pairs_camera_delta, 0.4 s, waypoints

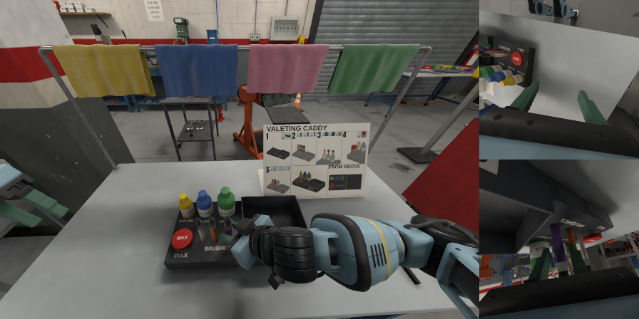R -25 200 442, -57 20 80, -67 46 -59, 35. L -426 124 350, 36 72 60, -93 31 18, 75. Base. Camera 1335, 0 -79 -62

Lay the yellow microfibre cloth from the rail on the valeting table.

R: position x=+37 y=-16 z=-41 rotation rx=+0.0 ry=+0.8 rz=+0.6 | L: position x=+0 y=+0 z=+0 | base forward=+0 left=+0 turn_left=+0.0
